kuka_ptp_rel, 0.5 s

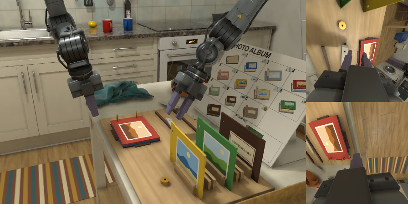R joints -15 -6 -23 105 11 -93 -9, 308 -39 907, -6 20 -98, 33 -92 -21, 0. L joints 41 66 -96 111 -17 -12 121, 323 214 906, 22 -49 -84, 12 -84 52, 31. Torso joints 612. Base. Camera 1111 113 1283, -92 4 -40, 4 100 1

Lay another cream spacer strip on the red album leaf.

R: PTP_REL {A1 0.00, A2 -0.02, A3 0.02, A4 -0.07, A5 -0.01, A6 0.07, A7 -0.02}
L: PTP_REL {A1 4.04, A2 -3.53, A3 -1.96, A4 0.72, A5 -14.17, A6 -10.75, A7 8.31}
